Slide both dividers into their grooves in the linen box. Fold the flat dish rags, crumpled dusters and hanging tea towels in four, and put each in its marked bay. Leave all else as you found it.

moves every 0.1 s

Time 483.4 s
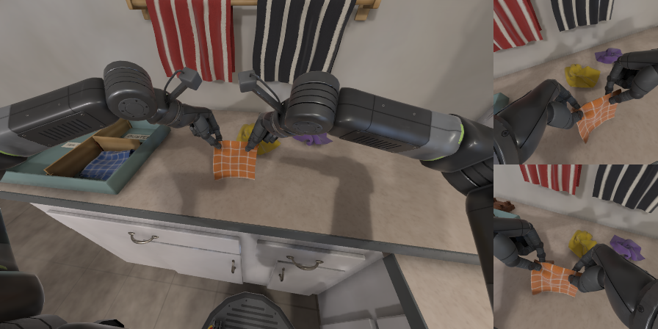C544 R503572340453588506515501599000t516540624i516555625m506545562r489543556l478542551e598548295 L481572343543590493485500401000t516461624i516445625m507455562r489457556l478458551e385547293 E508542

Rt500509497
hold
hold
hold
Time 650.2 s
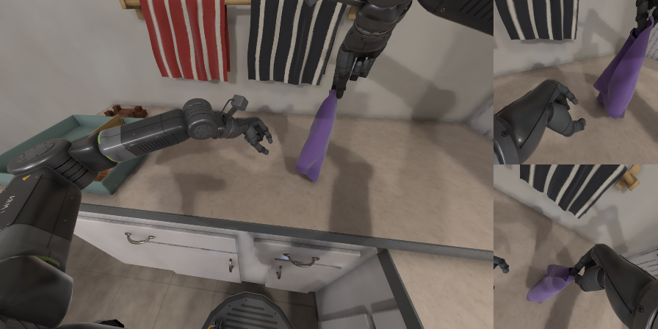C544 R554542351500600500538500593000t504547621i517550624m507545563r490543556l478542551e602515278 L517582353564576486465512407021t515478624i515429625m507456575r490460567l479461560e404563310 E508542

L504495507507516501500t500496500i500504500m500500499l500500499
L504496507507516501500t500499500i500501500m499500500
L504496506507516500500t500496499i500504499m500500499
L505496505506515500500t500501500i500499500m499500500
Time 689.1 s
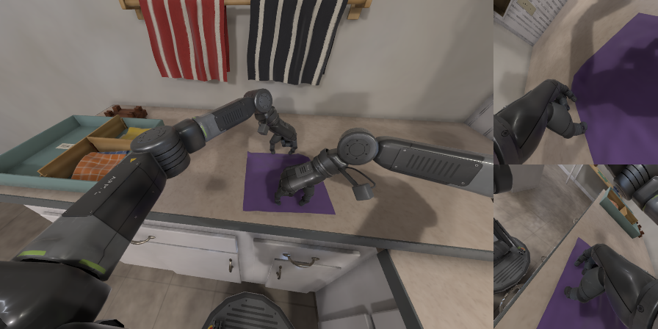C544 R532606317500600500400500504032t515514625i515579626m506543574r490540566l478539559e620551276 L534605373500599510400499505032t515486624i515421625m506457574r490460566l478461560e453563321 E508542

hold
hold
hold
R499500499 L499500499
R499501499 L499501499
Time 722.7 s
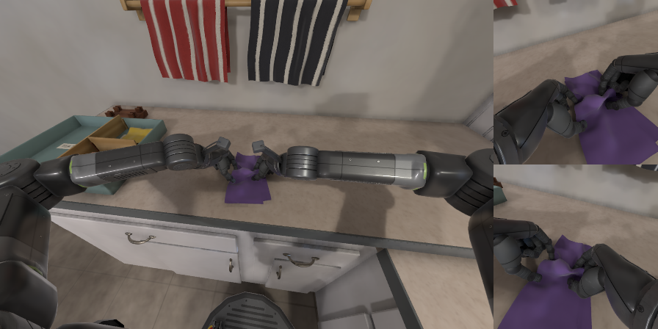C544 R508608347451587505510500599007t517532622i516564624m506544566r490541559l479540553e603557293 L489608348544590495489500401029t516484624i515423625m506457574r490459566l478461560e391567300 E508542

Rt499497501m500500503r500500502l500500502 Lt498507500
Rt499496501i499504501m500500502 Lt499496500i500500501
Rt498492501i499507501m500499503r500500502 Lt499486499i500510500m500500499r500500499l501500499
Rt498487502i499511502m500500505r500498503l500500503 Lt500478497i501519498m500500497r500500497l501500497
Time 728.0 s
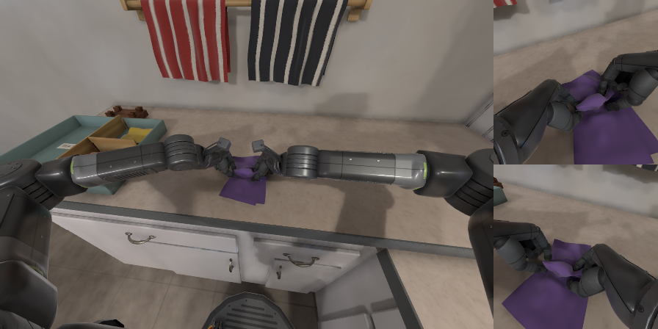C544 R507608347451587505510500599011t516529624i515564625m506544574r490540566l478539559e603557293 L489609348543590495489499401000t517461622i517445622m506457568r490460560l479460554e391568300 E508542

R502505499t498500500i499502500 Lt499501501i500500501m500500497r500499498l500499498
Rt499509498i501493498m500500499r500500499l500500499 Lm500499498
Rt500518495i502484495m500500497r500500497l501500497 Ll500499499
Rt500523492i503479493 Lt498501501i499498501r499498499
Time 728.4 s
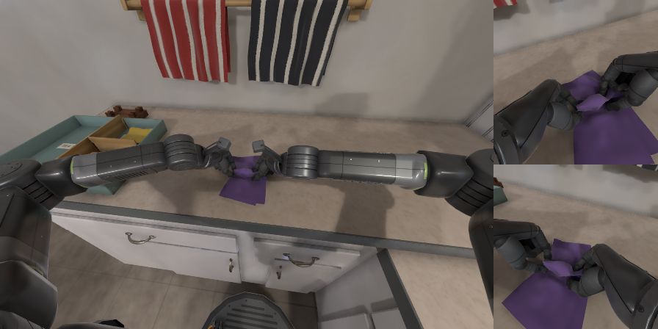C544 R508608346451587505510500599003t517533623i516559623m506544573r490540565l478539559e603557293 L489608349544590495489500401000t517462622i517445623m506456564r490459558l479459552e391568300 E508542

Rt500518494i502485495m500500497r500500497 Lt498496499i500503499m500500501r499499500l500500501
Rm500500497r500500497l501501497 Lt499489497i501509497
Rm500500497 Lt500486495i502512495m500499500r500499500l501500500
R500503500t500514495i502489496m500500497r500500497 Lt500487495m500499499r500499499l500499499
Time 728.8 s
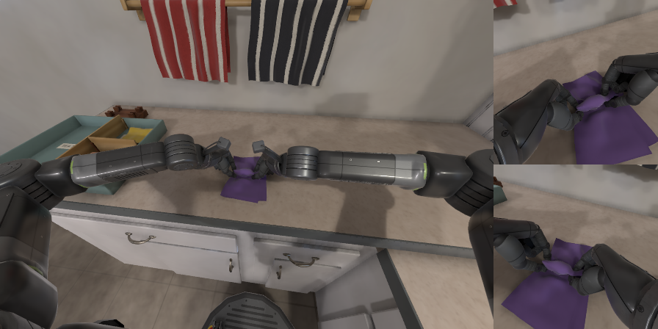C544 R508609346451587505510500599000t518539622i517555623m506544569r490540561l479540555e603557293 L489608348544590495489499401000t517461623i517445623m506455565r490458558l479459553e391568300 E508542

Ri502488496m500500497r500501497l500500498 Lt500485494i502514494m500499498r500499498
Ri502487495m500500497l500500498 L500503500
R500504500t500515495m500500497r500501497l500500498 Ll500500499
Rm500500497l500501498 L501504499
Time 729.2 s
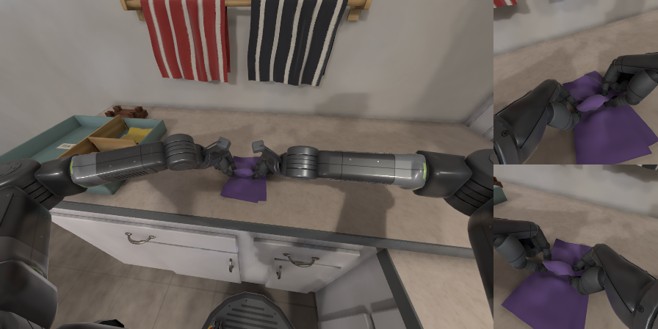C544 R507608346451587505510500599000t517539622i517555623m506544566r490541558l479540553e603557293 L489608348544590495489499401000t517461623i516445623m506455563r490457556l478458551e391568300 E508542

Rt500516494m500500497r500501498
R501504500i503486495m500501498 Li503515494
Rm500501498r499501499l500501499 L500504500
Rr499501499 Lt500485494
Rt499517494i501485494
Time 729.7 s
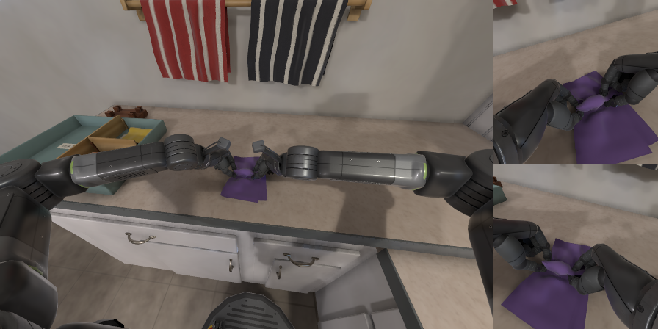C544 R508608346451587505510500599000t518539623i517555624m506545562r490542556l478542551e603557293 L489608349543590495489500401000t518461623i518446623m506455563r490457556l478458551e391568300 E508542

hold
Rr500501500
hold
Rt500518493i503484493 Lt499484494
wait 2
R501499500 L501498499
R501493500 L501492499
R501484500 L501483499
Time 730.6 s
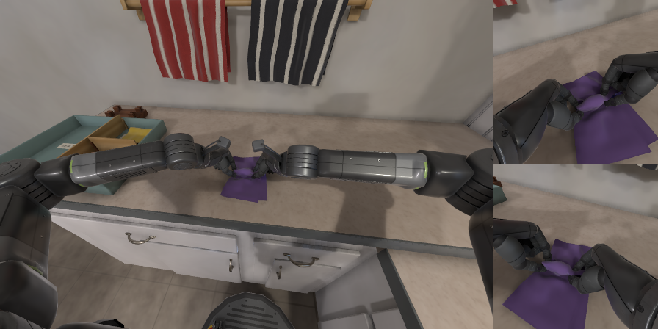C544 R508608346452587505510500599000t517539623i517555624m506545562r490543556l478542551e603556293 L489608348543590494490499401000t518461623i518445624m506455563r490457556l478458551e391567300 E508542

R501476499t500515495i502487495 L501475499501500500500i502516494
R501470498t499508497i501493497 L500470498
R501468498500501499500t499506498i501494498 L500468498t499483493i501516493
R500467499t499507498e499480499 L500467499500501500500i499517492
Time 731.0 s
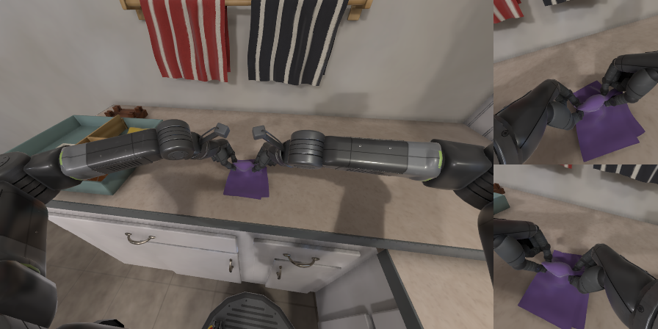C544 R508598346452588505511500599000t517539623i516556624m506545562r490543556l478542551e603551292 L489597348543590495490500401000t518461623i520446624m506455563r490457556l478458551e391563300 E508542

R500468499e497479499 L500468500
R499467500e498480498 L499468500500501500500t501482493e501492502
R499467499500501500500e497481498 L499467500500501500500e501484501
R498468499e496482499 L499468499500501500500e501483501
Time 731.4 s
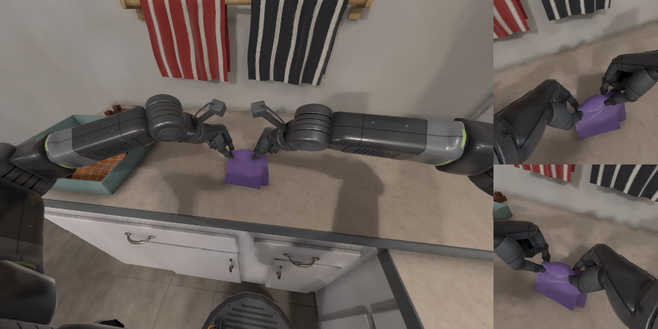C544 R507585346453588505512501599000t517540624i517556624m506545562r490543556l478542551e602543291 L489585348543590494488500401000t516461623i517446624m506455563r490457556l478458551e391558300 E508542

R497468499e496483499 L498467500e500481500
R496469499e494484499 L497469500500501500500e501488500
R495468500e493484500 L495468500e501488500
R494471500e492485500 L494471500e500489498
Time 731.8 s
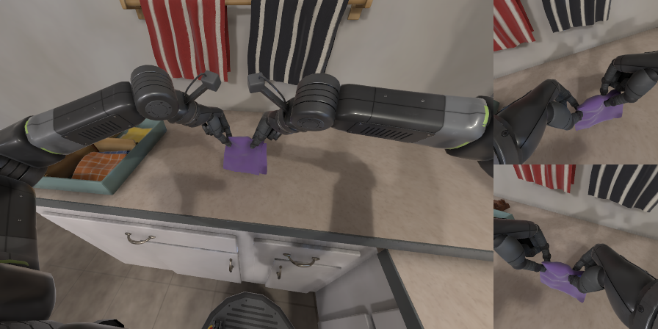C544 R506575346453588505512501599000t517540624i517556624m506545562r490543556l478542551e600537291 L488575348543590494487500401000t516461623i517446624m506455563r490457556l478458551e391552301 E508542

R493473500 L493473500
R493478500 L493478500
R494483500 L495483499
R497490499 L497490499
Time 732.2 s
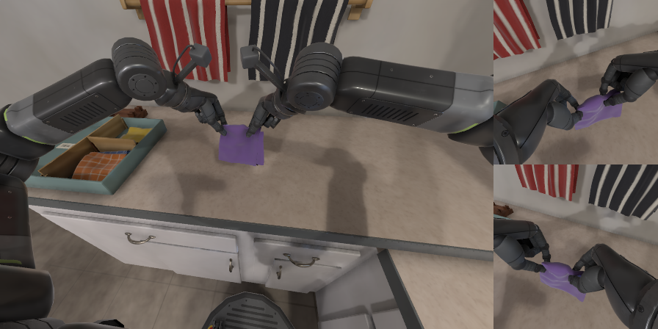C544 R503565347453588505512501599000t517540624i517556624m506545562r490543556l478542551e597532291 L485565349543590494487500401000t516461623i517446624m506455563r490457556l478458551e391549300 E508542

hold
hold
hold
hold
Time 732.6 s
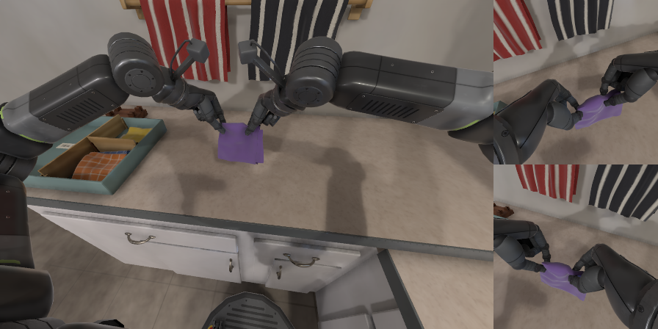C544 R503564347453588505512501599000t517540624i517556624m506545562r490543556l478542551e596532291 L484564349543590494487500401000t516461623i517446624m506455563r490457556l478458551e391549300 E508542

hold
hold
hold
hold
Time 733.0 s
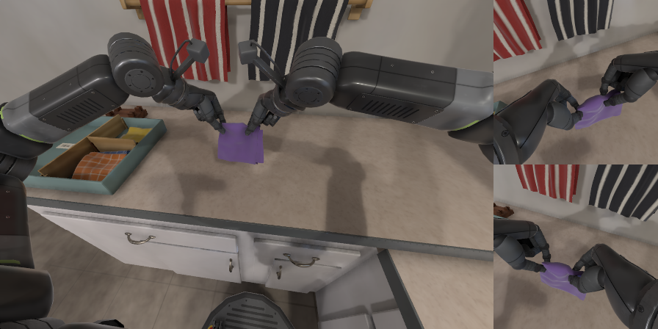C544 R503564347453588505512501599000t517540624i517556624m506545562r490543556l478542551e597532291 L484564349543590494487500401000t516461623i517446624m506455563r490457556l478458551e391549300 E508542

hold
R501499499
hold
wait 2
B500503500
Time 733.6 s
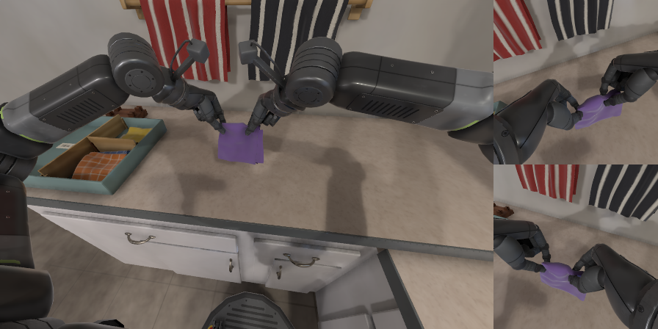C544 R503564347453588505512501599000t517540624i517556624m506545562r490543556l478542551e597532291 L484564349543590494487500401000t516461623i517446624m506455563r490457556l478458551e391549300 E508542

B500508500
L500499499 B500515500
B500522500
R497499499500501500500 B500530500
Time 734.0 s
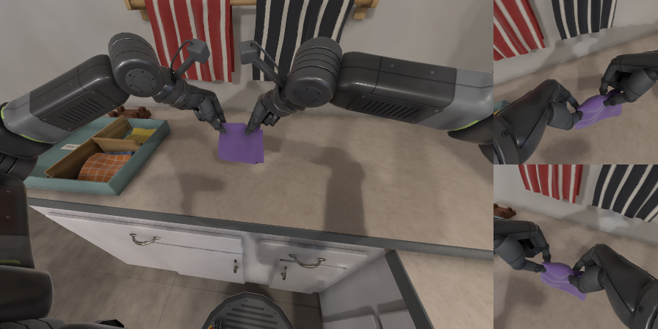C544 R502564347452588505512501599000t517540624i517556624m506545562r490543556l478542551e597532291 L484564349543590494487500401000t516461623i517446624m506455563r490457556l478458551e392549300 E508542

B500536500
B500542500
B500546500
B500551500
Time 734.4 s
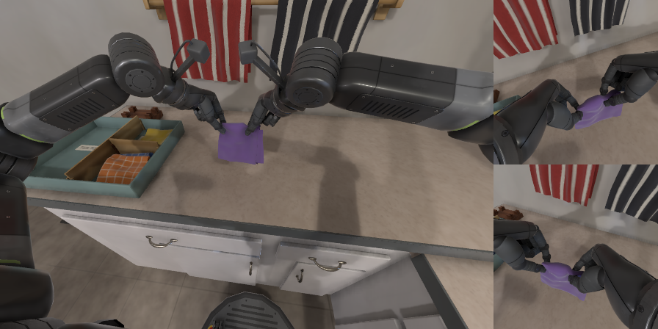C544 R503564347452588506513501599000t517540624i517556624m506545562r490543556l478542551e599532291 L484564349543590494487500401000t516461623i517446624m506455563r490457556l478458551e393549299 E508542

R500499499 B500556500
B500560500
B500561501
B499564501
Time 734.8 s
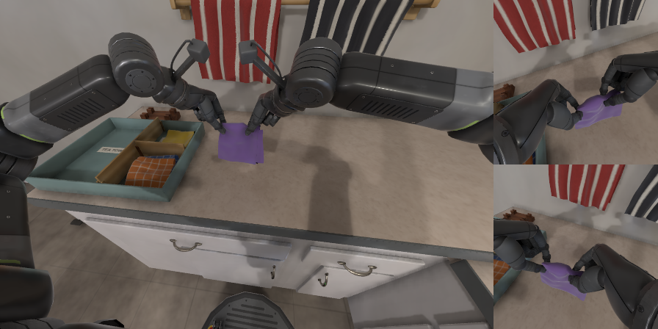C544 R503564347452588506513501599000t517540624i517556624m506545562r490543556l478542551e596532291 L484564349543590494487500401000t516461623i517446624m506455563r490457556l478458551e391549300 E508542

B499564500
B500566500
B500566500
B500565500
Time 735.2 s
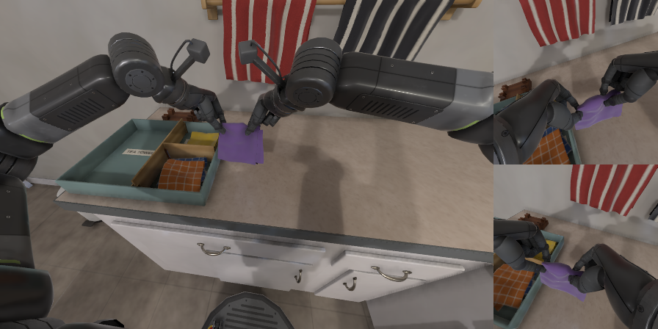C544 R503564347452588506513501599000t517540624i517556624m506545562r490543556l478542551e596532292 L484564349543590494487500401000t516461623i517446624m506455563r490457556l478458551e391549300 E508542

B500562500
B500559501
B500556501
B500552500
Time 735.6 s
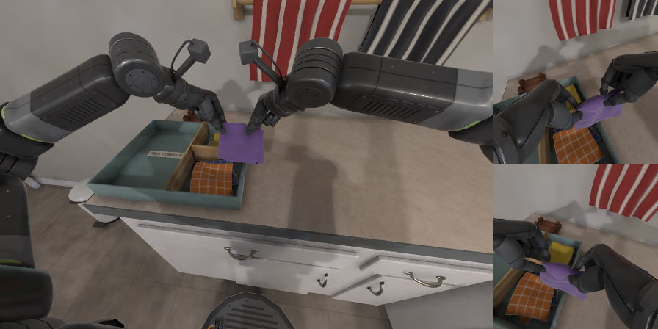C544 R503564347453588506513501599000t517540624i517556624m506545562r490543556l478542551e600532291 L485564349543590494487500401000t516461623i517446624m506455563r490457556l478458551e395549299 E508542

B500547500
B500542500
B500536500
B500530500
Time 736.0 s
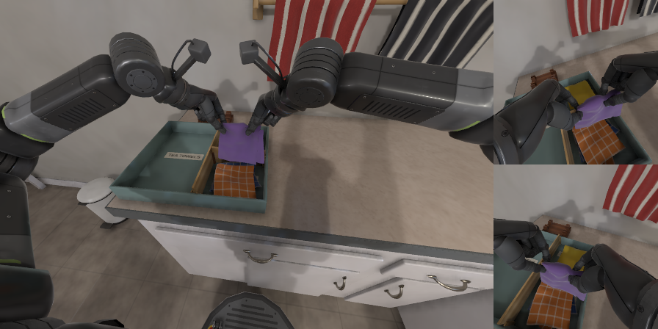C544 R503564347453588506513501599000t517540624i517556624m506545562r490543556l478542551e599532291 L485564349543590494487500401000t516461623i517446624m506455563r490457556l478458551e394549300 E508542

B500524500
B500517500
B500510500
hold
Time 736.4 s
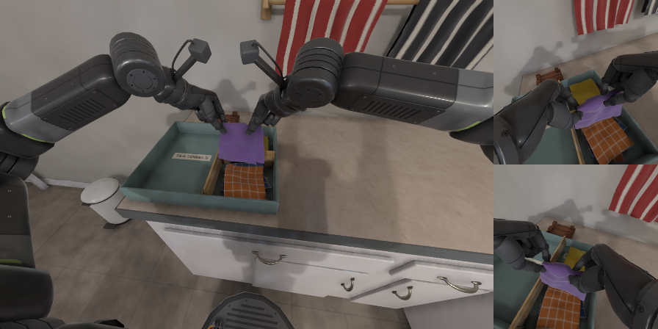C544 R503564347453588506513501599000t517540624i517556624m506545562r490543556l478542551e598532291 L485564349543590494487500401000t516461623i517446624m506455563r490457556l478458551e393549300 E508542

hold
hold
hold
hold
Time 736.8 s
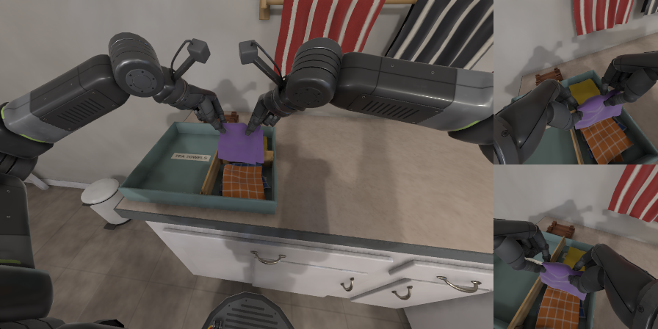C544 R503564347452588506513501599000t517540624i517556624m506545562r490543556l478542551e596532291 L484564349543590494487500401000t516461623i517446624m506455563r490457556l478458551e391549300 E508542

hold
hold
hold
hold
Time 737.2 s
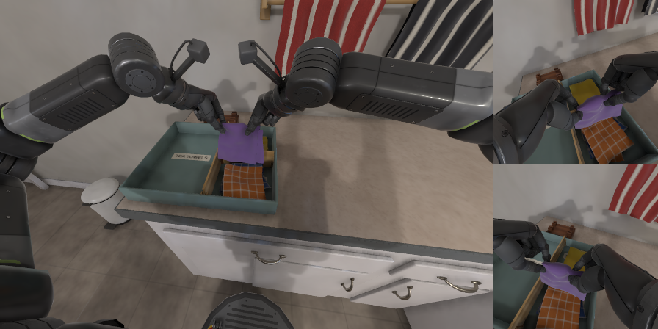C544 R503564347453588506513501599000t517540624i517556624m506545562r490543556l478542551e597532291 L484564349543590494487500401000t516461623i517446624m506455563r490457556l478458551e391549300 E508542

hold
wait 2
R503502502 L503502502
R507506505499500500500 L506506506499500500500
R511511511498500501500 L510511511498500500500
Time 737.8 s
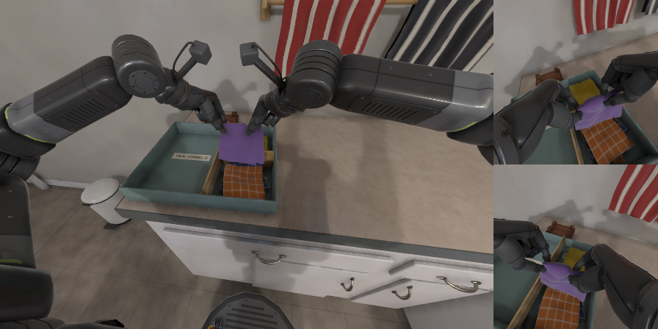C544 R504565348453588505513501599000t517540624i517556624m506545562r490543556l478542551e597533292 L485565350543590494487499401000t516461623i517446624m506455563r490457556l478458551e392549301 E508542

R513514514498500501500 L512515515498500501500
R513516518498500501500 L512517518497500501500
R511517519497500501500 L511517519497500500500
R509517521496500501500 L508516521496500500500
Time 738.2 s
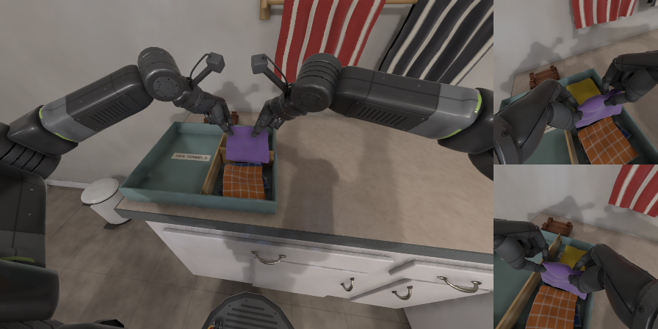C544 R508571354451587502513505599000t517540624i517556624m506545562r490543556l478542551e598538292 L489571357543590490487495401000t516461623i517446624m506455563r490457556l478458551e397552305 E508542

R506517522496500501500 L506516522496500501500
R505516523495500501500 L504516524495499501500
R504515525495500501500e488508508 L504516524495499501500
R504515526494500501500 L504515526494500500500
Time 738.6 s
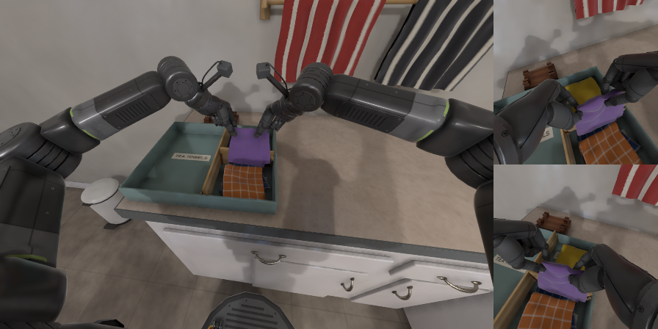C544 R510578363450587496513512598000t517539624i517556624m506545562r490543556l478542551e595543295 L491578366542589484487488402000t516461623i517446624m506455563r490457556l478458551e403554309 E508542

R504514526494500500500 L504514526494500501500
R504513526494500500500 L504513527494500501500
R504511527495500501500 L505511527495500501500
R504511527496500501500 L505511527496500500500e523499511
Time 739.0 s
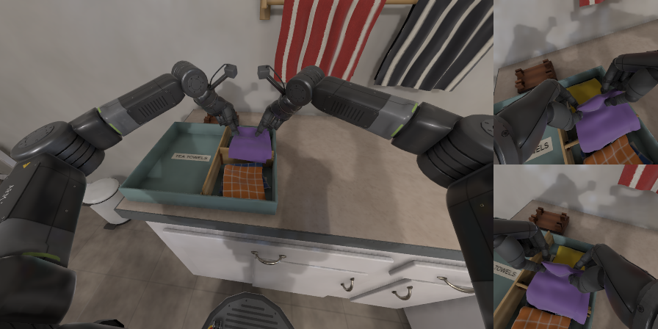C544 R511584374450586488512520597000t516539624i517556624m506545562r490543556l478542551e588546299 L492584376541588476487479403000t516461623i517446624m506455563r490457556l478458551e411556313 E508542

R504511526496500501500 L504511526496499501500e524500510
R504512524497501500500 L503511524497499501500e525503510
R504512521498501500500 L504512521e523505509
R503510517499500500500t500508497i501492498 L503511516499500500500
